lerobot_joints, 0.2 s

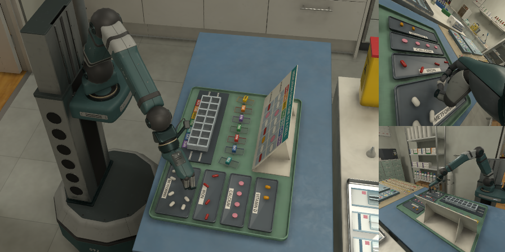R joints 45 24 98 19 5, 503 -422 33, 5 2 -100, 65 -76 2, 0, tips 18 34 106, 19 55 107, 6 44 66. Torso joints 481. Base. Camera 780 -1377 1275, -19 69 -70, 97 23 -3
{"j1.pos": 45.3, "j2.pos": 24.5, "j3.pos": 98.2, "j4.pos": 19.3, "j5.pos": 5.2, "grip.pos": 0, "thumb_x.pos": 17.6, "thumb_y.pos": 34.4, "thumb_z.pos": 106.3, "index_x.pos": 18.8, "index_y.pos": 54.9, "index_z.pos": 107.2, "middle_x.pos": 6.5, "middle_y.pos": 43.6, "middle_z.pos": 65.6, "t1.pos": 480.7, "forward.pos": 0.0, "left.pos": 0.0, "turn_left.pos": 0.0}

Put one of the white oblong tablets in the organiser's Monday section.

{"j1.pos": 45.3, "j2.pos": 24.5, "j3.pos": 98.2, "j4.pos": 19.3, "j5.pos": 5.2, "grip.pos": 0, "thumb_x.pos": 17.8, "thumb_y.pos": 38.3, "thumb_z.pos": 104.2, "index_x.pos": 19.1, "index_y.pos": 52.8, "index_z.pos": 105.9, "middle_x.pos": 6.4, "middle_y.pos": 44.1, "middle_z.pos": 64.9, "t1.pos": 480.7, "forward.pos": 0.1, "left.pos": 0.0, "turn_left.pos": 0.0}
